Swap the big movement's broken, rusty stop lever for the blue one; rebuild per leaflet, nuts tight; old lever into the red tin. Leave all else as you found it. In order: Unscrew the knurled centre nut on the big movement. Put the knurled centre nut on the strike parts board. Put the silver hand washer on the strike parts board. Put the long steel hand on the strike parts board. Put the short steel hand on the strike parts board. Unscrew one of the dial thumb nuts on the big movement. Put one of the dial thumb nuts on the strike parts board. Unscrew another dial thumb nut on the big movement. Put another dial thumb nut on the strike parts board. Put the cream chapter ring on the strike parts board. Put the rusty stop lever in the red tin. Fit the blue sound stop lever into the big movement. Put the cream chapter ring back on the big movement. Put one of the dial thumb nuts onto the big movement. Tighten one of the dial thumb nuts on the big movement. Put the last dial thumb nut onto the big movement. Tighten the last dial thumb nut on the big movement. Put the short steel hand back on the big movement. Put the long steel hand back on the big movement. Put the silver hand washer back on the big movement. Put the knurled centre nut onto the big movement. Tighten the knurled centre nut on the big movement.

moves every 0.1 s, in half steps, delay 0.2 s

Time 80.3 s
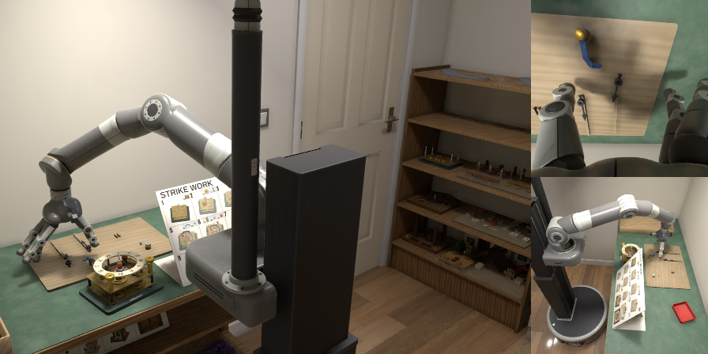C520 R350688598498600499423498437152t500409677i530624657m500589679r470625657e436573577

R500508500t500509499m500490499
Rt500507499m500489499
Rt500507500m500488500
Rt500506500m500488500
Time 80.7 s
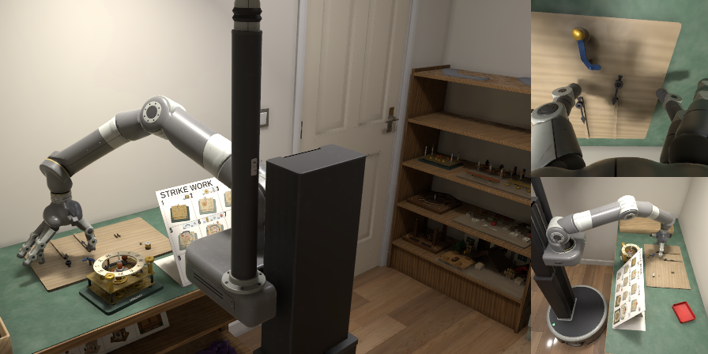C520 R350690598498600499423498437129t500422676i530625657m500574678r470625657e436575577

Rt500507500m500487500
Rt500508500m500488500
Rt500508499m500488500
Rt500509500m500488497
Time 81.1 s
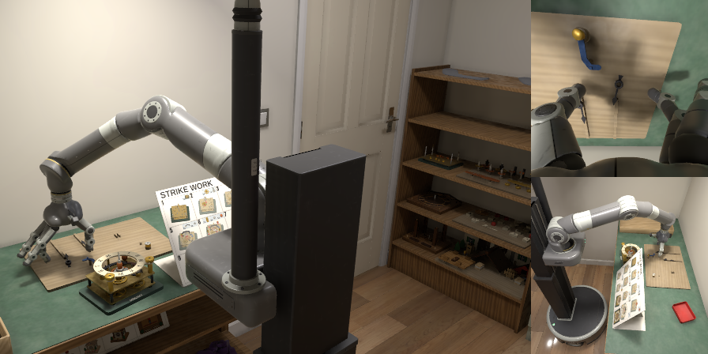C520 R350690598498600499423498437105t500430676i530625657m500559678r470625657e436575577

Rt500509500m500488492
Rt500510500m500487486
Rt500510500m500487486
Rt500510500m500489491
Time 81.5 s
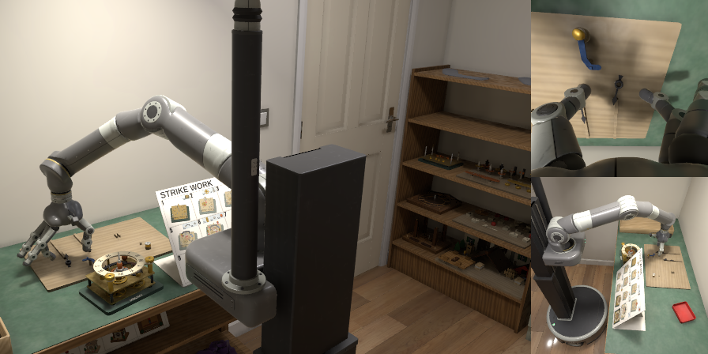C520 R350690598498600499423498437080t500439676i530625657m500542672r470625657e436575577

Rt500510497m500490496
Rt500512490m500492498
Rt500512486m500495499
Rt500512485
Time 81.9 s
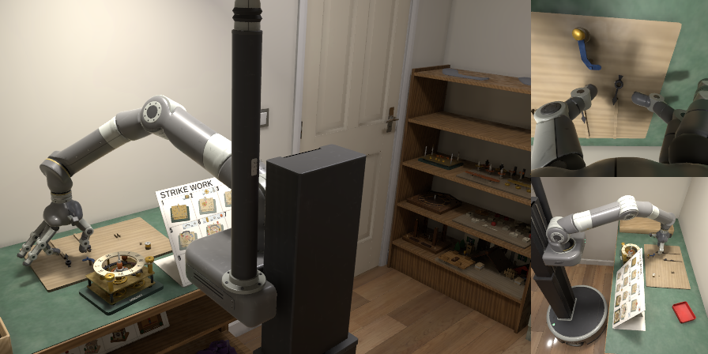C520 R350690598498600499423498437054t500451675i530625657m500528661r470625657e436575577

Rt500510490
Rt500508495
Rt500506499
Rt500505500
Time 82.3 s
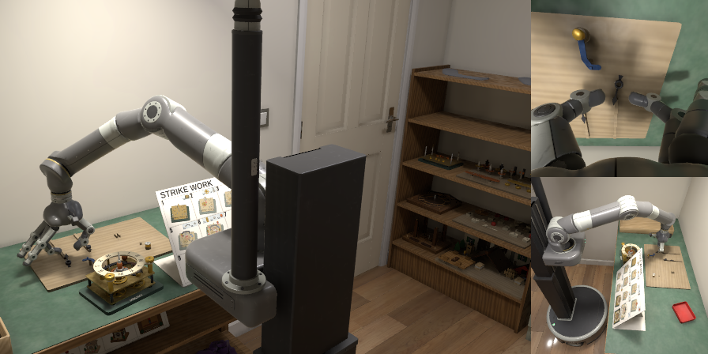C520 R350690598498600499423498437035t500467658i530625657m500525660r470625657e436575577

Rt500502501
R500504500t500503500
R500516500
R500530500498502500500
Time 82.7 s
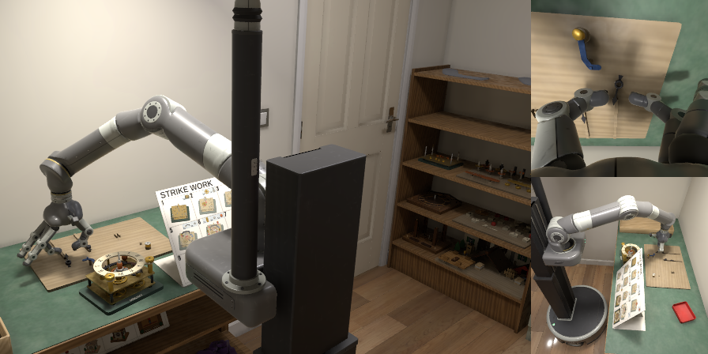C520 R350690598498600499423498437030t500472658i530625657m500525660r470625657e436575577

R500538500t500501500
R500538498
R500532498
R500526500
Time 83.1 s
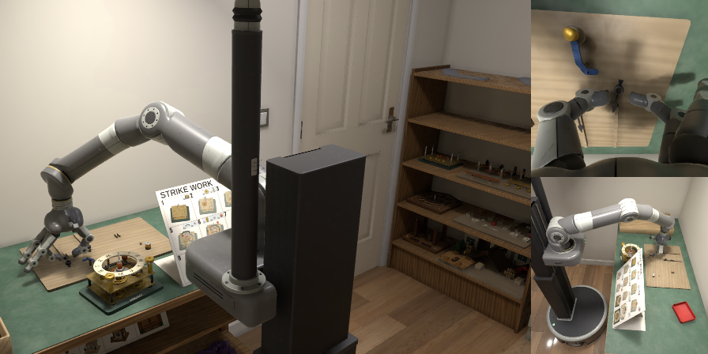C520 R350697598498600498422497437028t500473658i530625657m500525660r470625657e435579578

hold
hold
R502500500
hold
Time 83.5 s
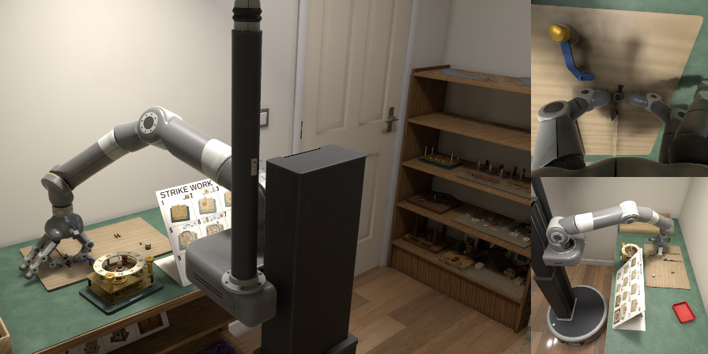C520 R350701598498600498422497437028t500473658i530625657m500525660r470625657e434582578

hold
Rm500499500
Rt500504500m500495500
hold
Rt500504500m500495500
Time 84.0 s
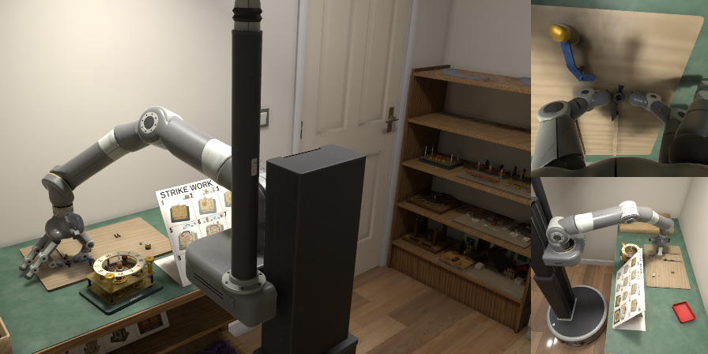C520 R350701598498600498422497437028t500473658i530625657m500524660r470625657e434582578

Rt500503500m500495500
Rt500503500m500495500
Rt500503500m500495500
Rt500504500m500495500
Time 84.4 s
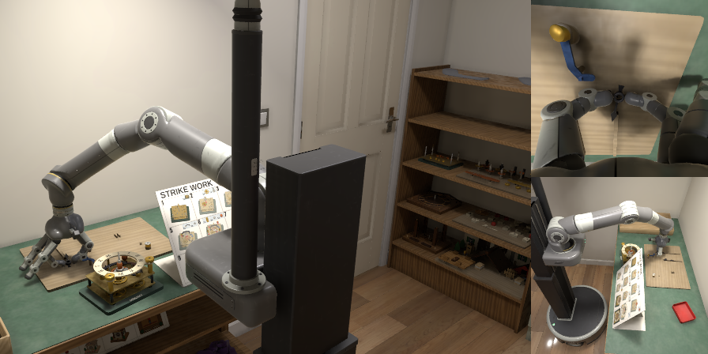C520 R350701598498600498422497437017t500478658i530625657m500518660r470625657e434582578

Rt500500499i500499501m500498499r500499501
R500502500t500501498i500494505m500496497r500493506
R500504500i500493506
R500504500t500504499i500492506m500495498r500492506
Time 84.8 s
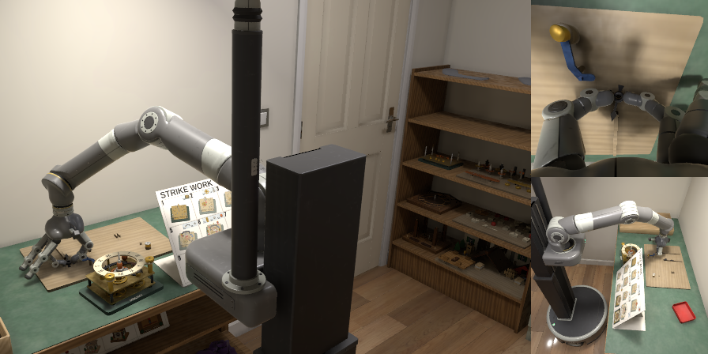C520 R350701598498600498422497437014t500479658i530624657m500516661r470624657e434582578

R500504500t500504499i500492506r500492506
Ri500492506r500492506
R500504500i500492505m500495498r500492505
Ri500492505r500492505
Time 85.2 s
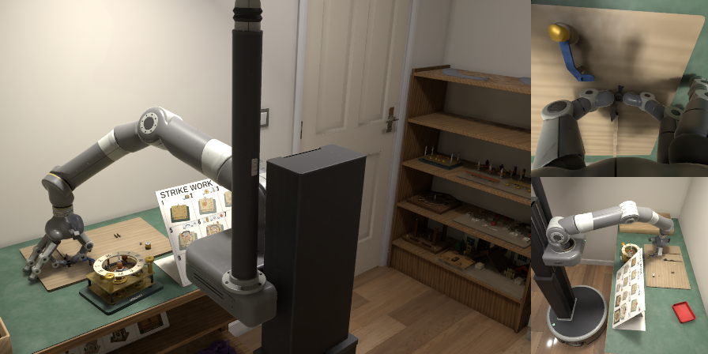C520 R350702598498600498422497437013t500479657i530614665m500516660r470614665e433582578

Ri500493504r500492505
Ri500492504r500492504
hold
R500500500
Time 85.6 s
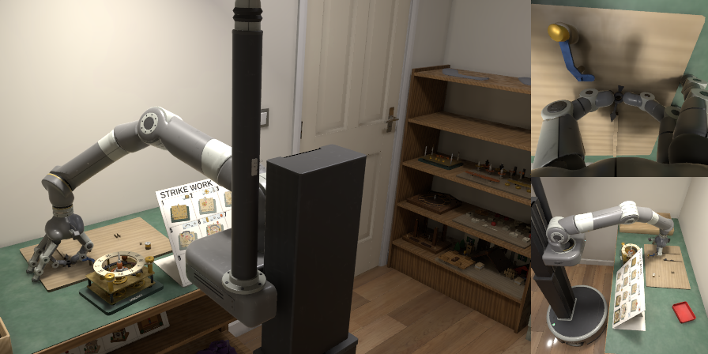C520 R350702598498600498422497437013t500479657i530606671m500516660r470606671e433583578

R502496500
R504492501
R503486503
R503482503
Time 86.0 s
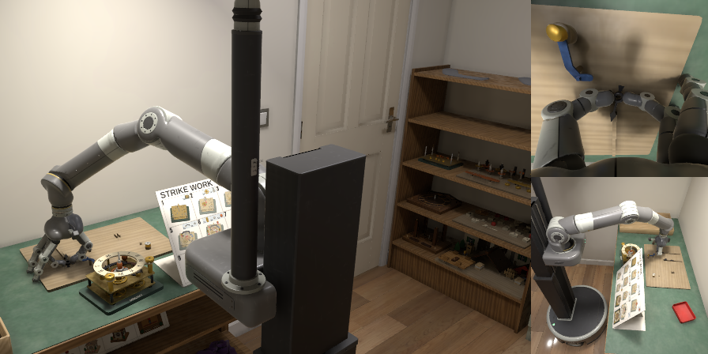C520 R349701598498600498422497437013t500479658i530603672m500515660r470603672e433582578

R502480500
R500478500
R500482500
hold
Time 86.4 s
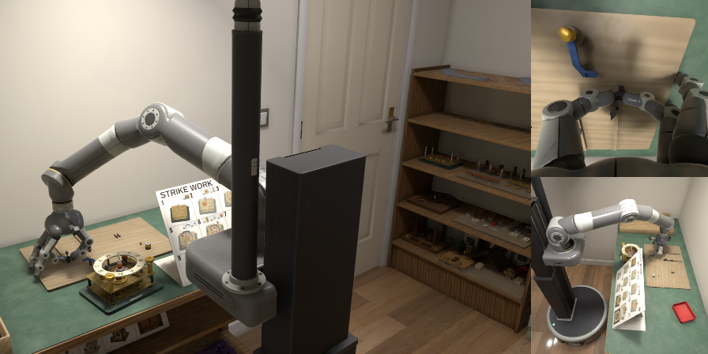C520 R350697598498600498422497437013t500479658i530600673m500515660r470600673e434580578

hold
R498500501500498500500
R491500512500492500500
R482502525500486500500
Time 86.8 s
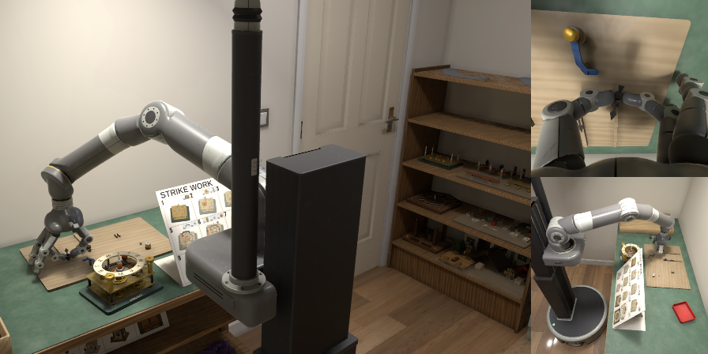C520 R350696598498600498422497437013t500479658i530600673m500515660r470600673e435578578

R476504533500480500500
R473504537502476500500
R476504533502480500500
R482502527500484500500
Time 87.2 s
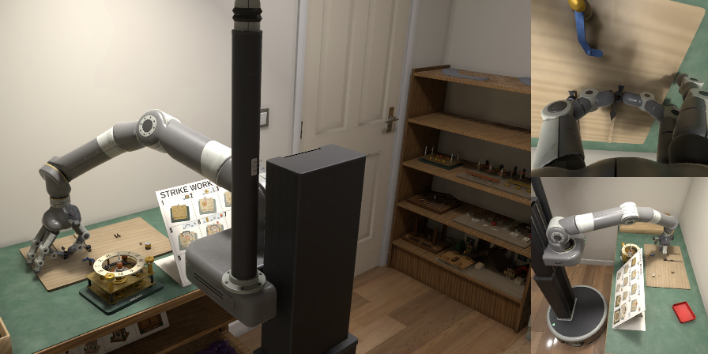C520 R346696604499600497431497428013t500479658i530600673m500515660r470600673e433584578

R490502516
R499500506502498500500
hold
R500498500
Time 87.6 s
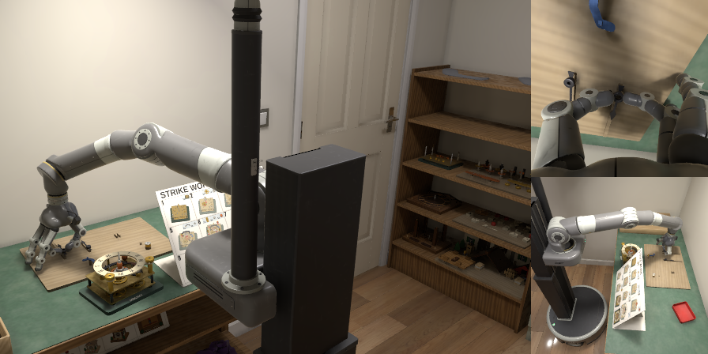C520 R342697609499600497438497422013t500479658i530600673m500515660r470600673e429593576

R500502502
R498508501
R498514501
R498514501
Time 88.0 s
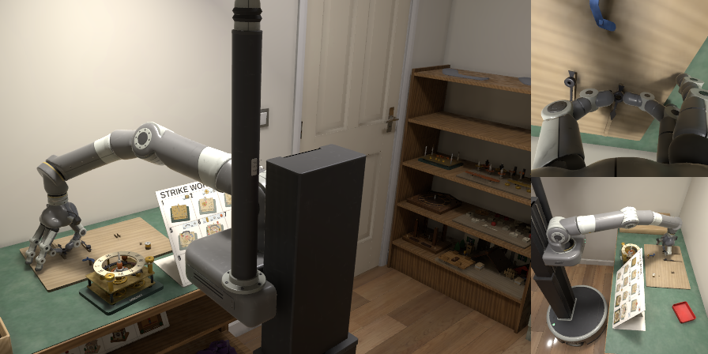C520 R342697609499600498438498422013t500479658i530600673m500515660r470600673e429593576

R500512500500500502500
hold
hold
hold
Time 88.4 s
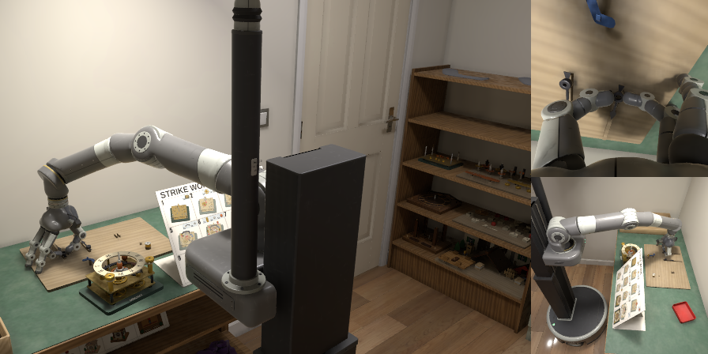C520 R342699609498600498438497422013t500479658i530601673m500515660r470600673e429595576

R500502500t500501499m500497499
Rt500500501m500499500
Rt500498500m500501500
Rt500497500m500503500
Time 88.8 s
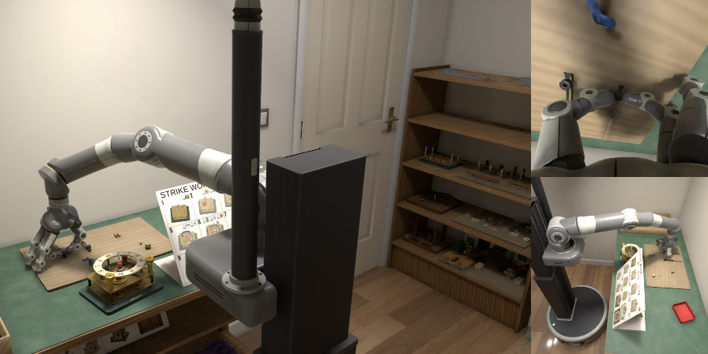C520 R342700609498600497438496422013t500479658i530601673m500516660r470600673e429595576

Rt500496499m500504499
Rm500504500
Rm500503500
hold
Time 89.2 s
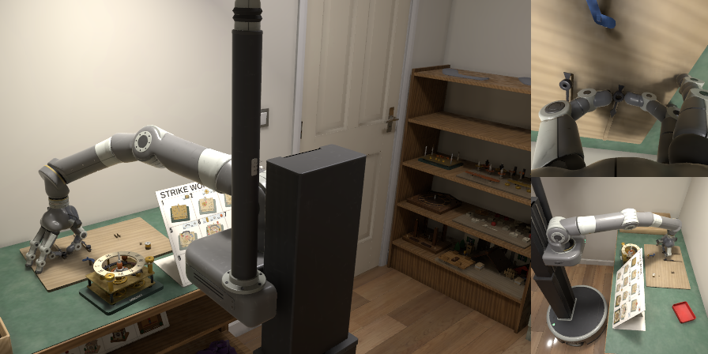C520 R342700609497600497438496422020t500476658i530601673m500519660r470600673e429595577

hold
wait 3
R500488500
R500472500
R500456500i500506497m500501500r500506497
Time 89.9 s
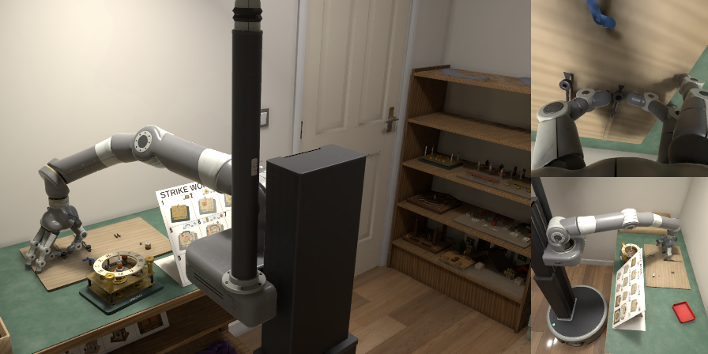C520 R342699609498600497438496422023t500474657i530601673m500521660r470600673e429595577

R502450500t500501501i500513492r500513492
R500448500i500515491m500501500r500515491
R500452500i500513491r500514491
R500470500i500510493r500510493
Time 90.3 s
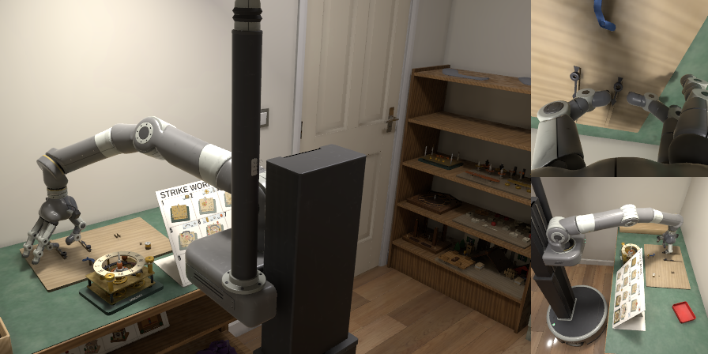C520 R342690609498600498438497422024t500475658i530609668m500522660r470608669e430589576

Ri500509493r500508493
Rr500506495
hold
Rm500501500
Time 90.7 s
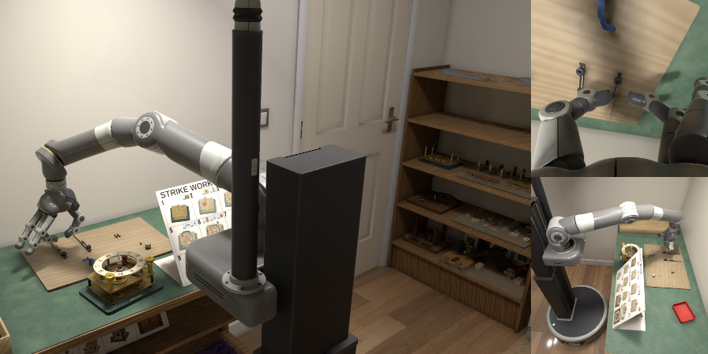C520 R342685609498600498438497422023t500475658i530622659m500522660r470621659e431585576

Rt500492507i500501499m500508507
Rt500474518m500529518
Rt500449520m500546519
Rt500446512m500552510
Rt500456501
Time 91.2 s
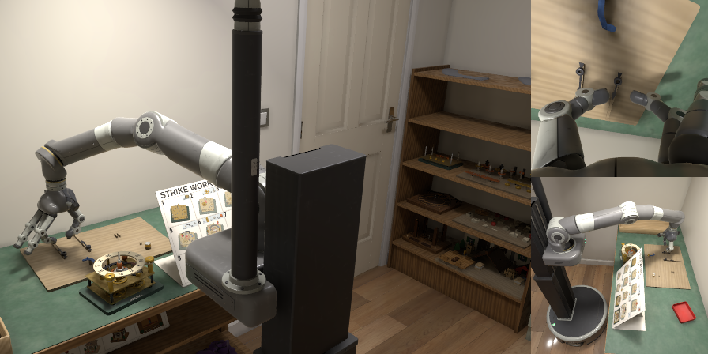C520 R342685609498600498438497422042t500467666i530624657m500533669r470625657e431585576

Rm500523497
Rt500489497
hold
R502496500t500503499m500496499
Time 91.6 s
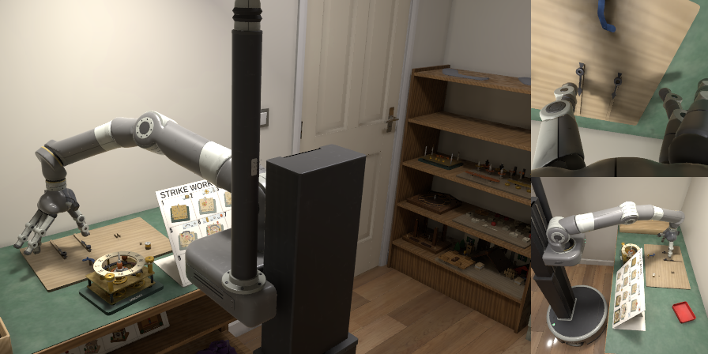C520 R342685609498600498438497422151t500411678i530625657m500585679r470625657e431585576

R500482500t500512500m500488500
R500466500t500511499m500488500
R503454497500504500500t500509499m500489500
R508446494500514500500t500507499m500489500
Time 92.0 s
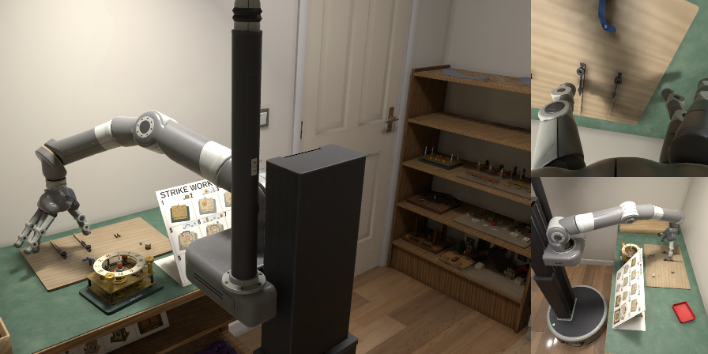C520 R342683609498600498438497422147t500413677i530625657m500584678r470625657e431584576

R521444480500536498500t500507499m500489499
R533444464500562498500t500507500m500489500
R542456450500578500500t500507500m500488500e530402470
R547470447500586500500t500508500m500488500e514400438
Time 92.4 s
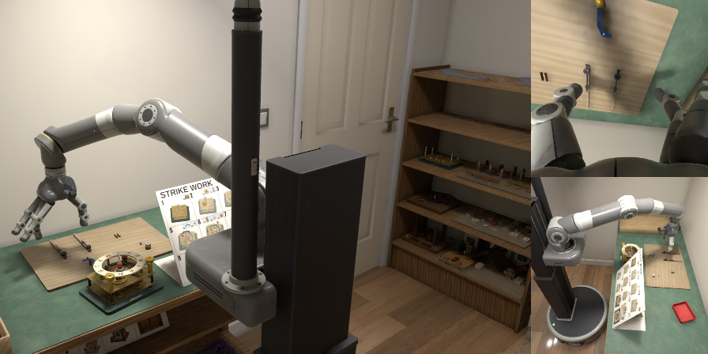C520 R344672607498600499428498431122t500424676i530625657m500569678r470625657e434574575

R547480447498588500500t500508500m500488500e504412421
R547484449498588500500t500509500m500488500e508428430
R548490452499588498500t500509500m500488500
R549494450499588498500t500510500m500488500
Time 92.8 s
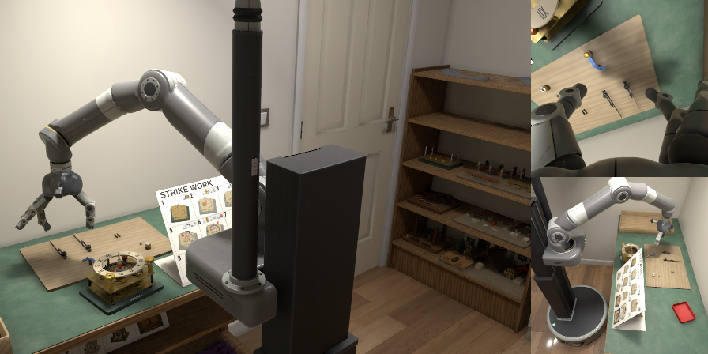C520 R354665596497600500401497488099t500432676i530625657m500555678r470625657e438552563

R548496445498590500500t500510500m500488500
R550498444498592500500t500510500m500488500
R551500446499594498500t500509500m500488500
R551500446499594498500t500511500m500495500
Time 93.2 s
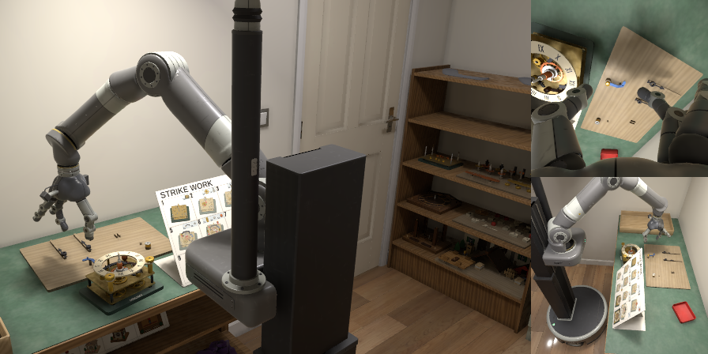C520 R364663585498600501416498554075t500442676i530625657m500540678r470625657e442540551

R550500444499594498500t500511500m500495500
R550500444498594500500t500512500m500497500
R549500446500594500500t500512500
R549498446500594500500t500513499
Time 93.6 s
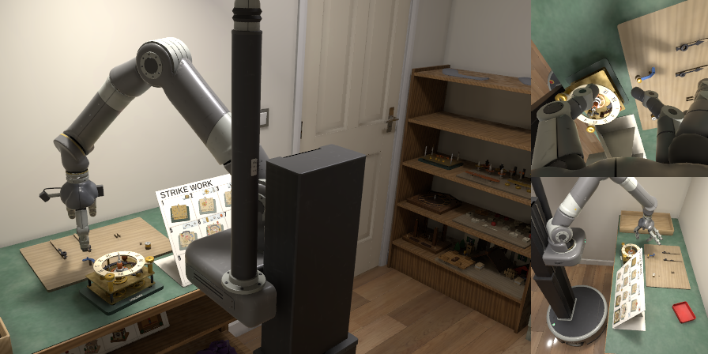C520 R376663572500600501474499597053t500454676i530625657m500530678r470625657e446532538

R550498444498594500500t500502499i500499501m500496499r500499501
R552500444498596500500t500503499i500493506m500492498r500495504
R551502446498594500500i500501500m500499500r500500499
R550500444498594500500t500505499i500499501m500497499r500498501
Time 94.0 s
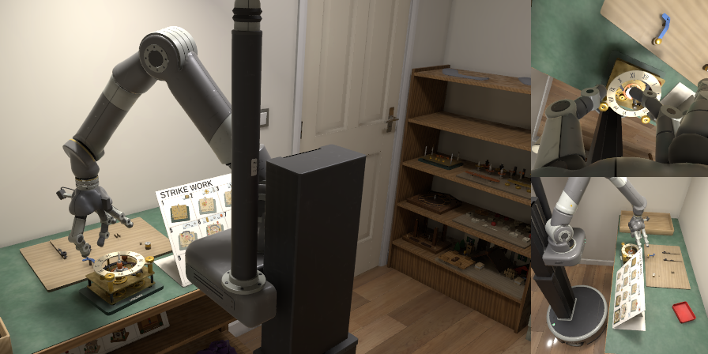C520 R387663560500600501546499589038t500466676i530625657m500527678r470625657e451526526

R544508451500584500500t500503500i500504497m500504501r500503497
R536520461500566498500t500501500i500501499m500501500r500502499
R522520476500542498500t500503500i500496503m500496499r500498502
R510510492500516500500t500500501i500500499m500501500r500501500
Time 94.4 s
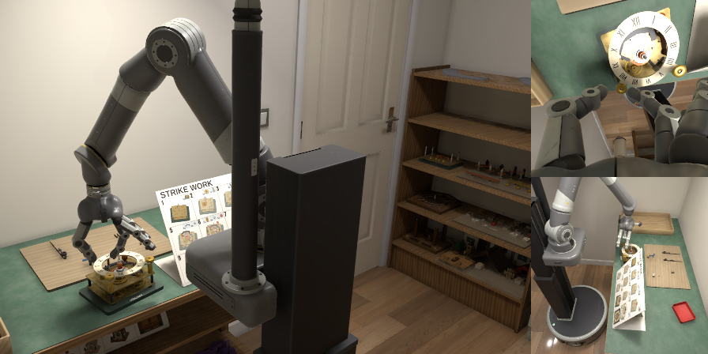C520 R398664548499600500593500538032t500468675i530623658m500524677r470622658e456522516

Rt500503500i500498501m500497500r500497502
Rt500501500i500504497m500505501r500502498
Rt500501500i500502499m500504501
R498506500i500502499
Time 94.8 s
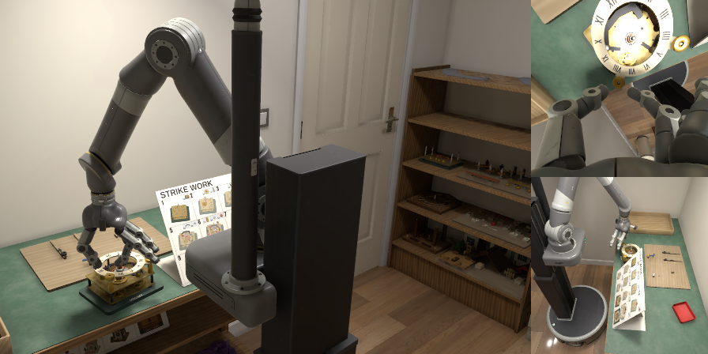C520 R401667545500600500598500519031t500469676i530622659m500524677r470623658e456522513

R500516500
R502524500
R502528500
R500526500
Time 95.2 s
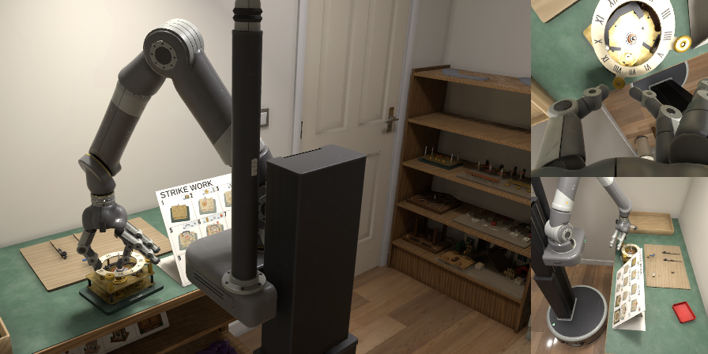C520 R401669545500600500598500520034t500470676i530625657m500527678r470624657e454523514

R500522500
R502516500
hold
hold
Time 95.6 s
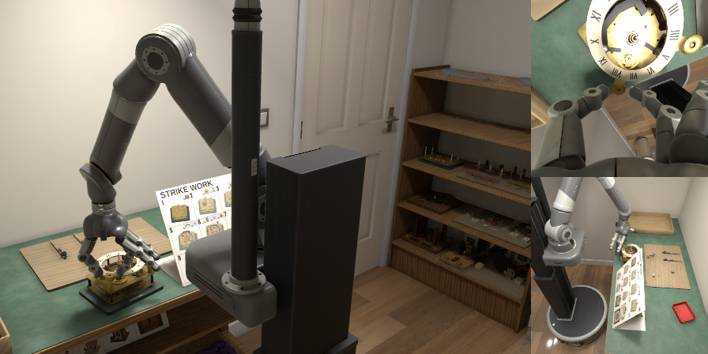C520 R401674545500600500598500520034t500470676i530625657m500527678r470624657e451525514

Rm500499500
Rt500504500m500495500
hold
Rt500504500m500495500
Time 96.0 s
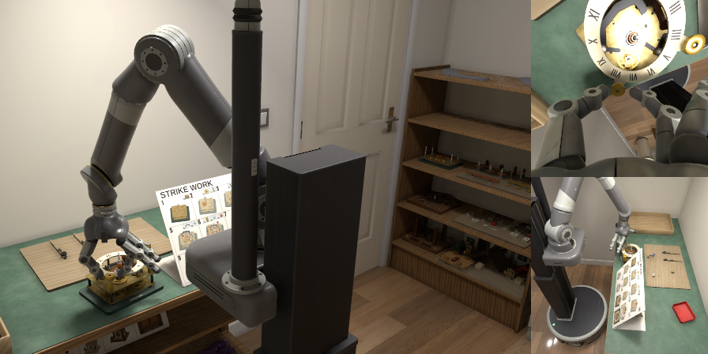C520 R401675545500600500598500520033t500470676i530625657m500527678r470624657e450525515

Rt500504500m500495500
Rt500499500m500495500
Rt500499500m500495500
Rm500495500
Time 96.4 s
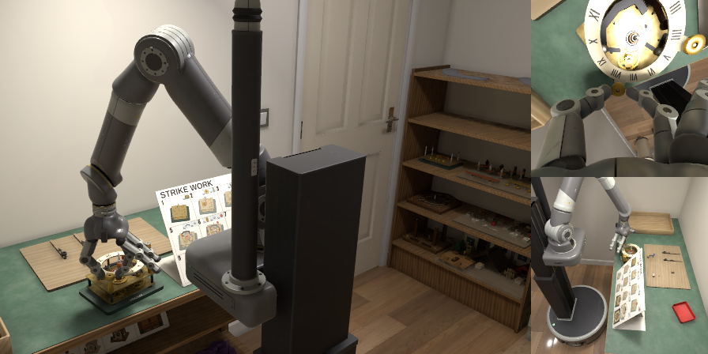C520 R401675545500600500598500520023t500474676i530625657m500520678r470624657e450525515

Rt500503499m500497498r500499501
Rt500507499i500496503m500493497r500495504
R498500500t500508498i500491507m500491496r500493506
Rr500492506
Rt500505499i500492506r500492506
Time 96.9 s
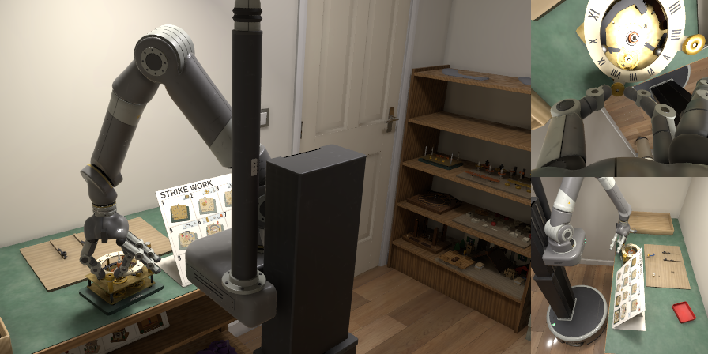C520 R401675545500600500598500520020t500475676i530622659m500518678r470622659e451525515

Rt500504499i500492506m500493498r500492506
Ri500492505r500493505
Ri500499500r500501500
Ri500505497r500505497
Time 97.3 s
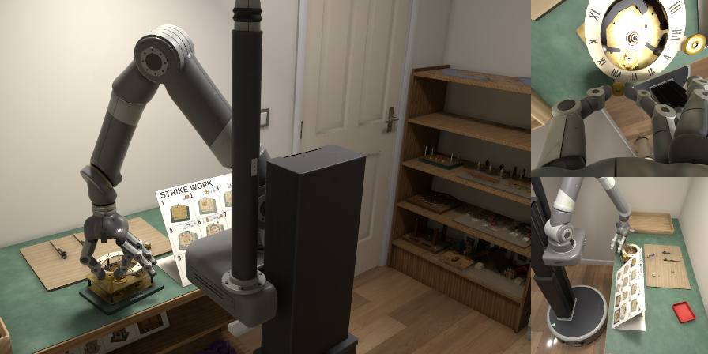C520 R401675545500600500598500520019t500475676i530612667m500518678r470612667e450525515

Ri500505497
Ri500505497r500505496
Ri500505496
Rr500504497
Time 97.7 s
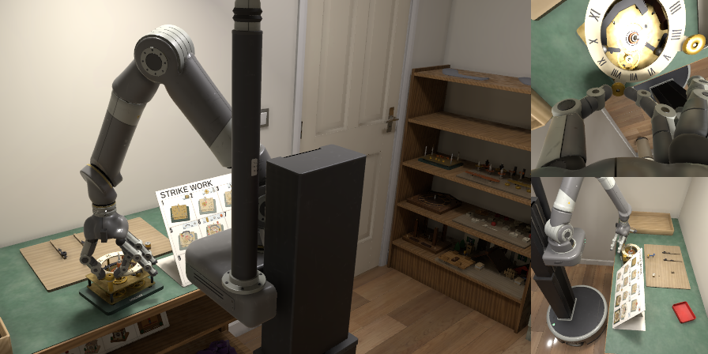C520 R401675545500600500598500520019t500475676i530614665m500518678r470616665e450525515

Ri500504497r500505496
hold
hold
hold
R500500500499456498500
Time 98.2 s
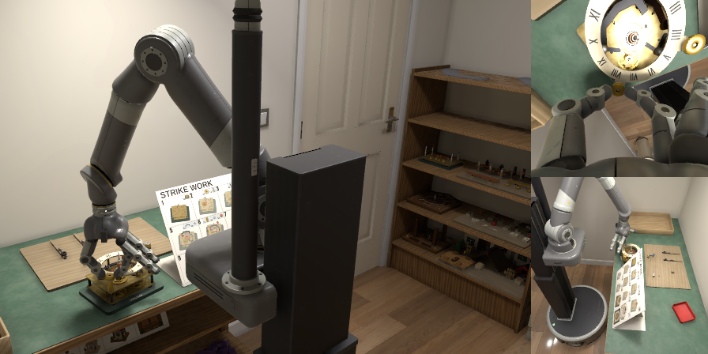C520 R401675545500600500598500520019t500475676i530621660m500518678r470622660e450525515

R500500502499410498500
R500502502500394500500
R500502502500392502500
R498502500500394500500
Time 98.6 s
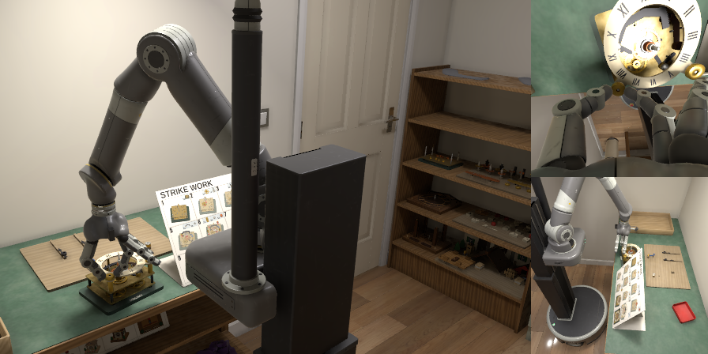C520 R401675545501600500580499560019t500476676i530621661m500518678r470622660e451525518

R498504500500394500500
R498502500498394500500
R498502500498394500500i500502499
R499504498500394500500
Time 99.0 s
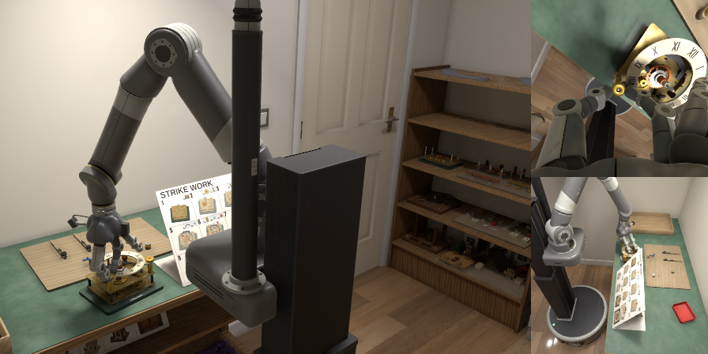C520 R401675546500600500499500600019t500476675i530621661m500518678r470622660e454524528

R500502498500394500500
R500502498500394500500
R500504498499394498500
R501502496499394498500
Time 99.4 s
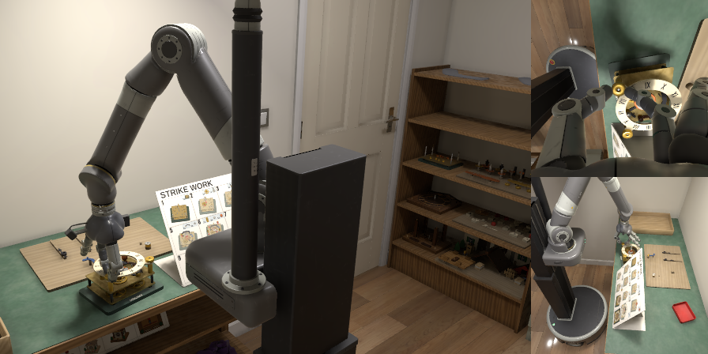C520 R400675546500600500433500574019t500476675i530621660m500519678r470622660e455524533

R501502496500394500500
R503504497500394500500
R503504497499394498500
R503504497499394498500
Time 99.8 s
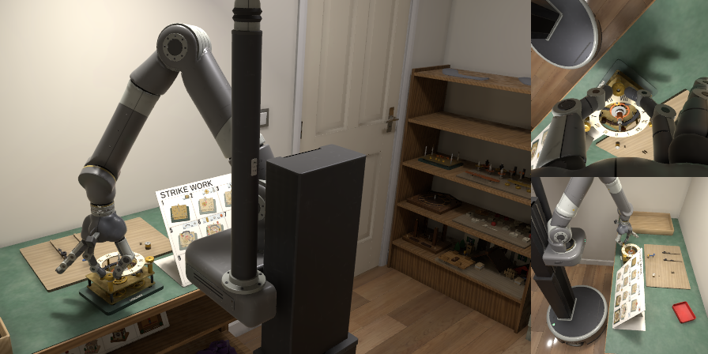C520 R400674545500600500400500501019t500476675i530621660m500518678r470622660e457525540

R505502497498394500500
R505502497500394500500
R504504499500394500500
R506504499500394498500
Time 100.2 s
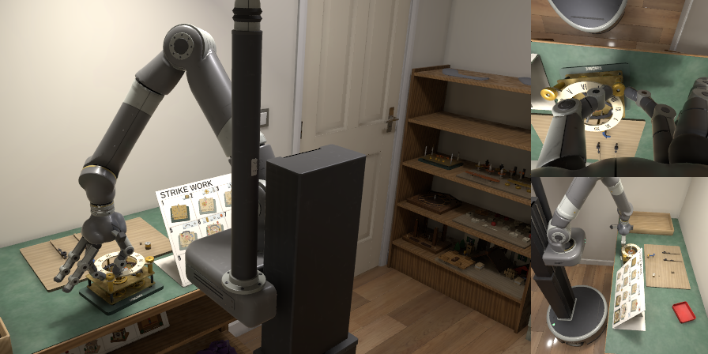C520 R400674545500600500432500427019t500476675i530621660m500518678r470622660e459526547

R506504499500396498500
R506504499499396498500
R506504501498394500500
R504504501498394500500
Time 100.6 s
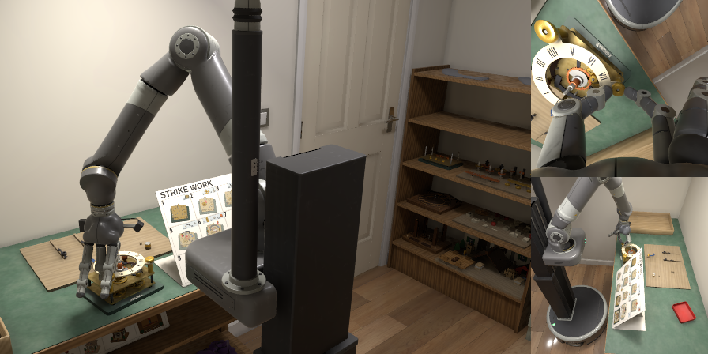C520 R400674545500600500507500400019t500476675i530621660m500518678r470622660e461528554

R504504501500402498500
R504504501500440498500
R504504501500480500500
hold
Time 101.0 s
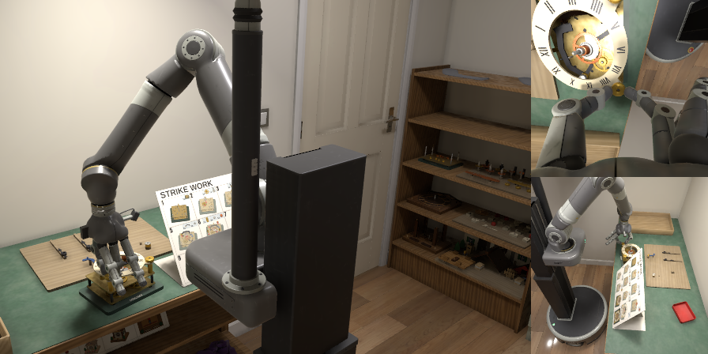C520 R401674545500600500574500432019t500476675i530621660m500518678r470622660e463531562

hold
R502502500t500503499m500495498
R502500500500506498500t500501500m500498500
R502500500500522498500t500499500i500501500m500501500r500501500
R502500500500542500500t500498500m500502500
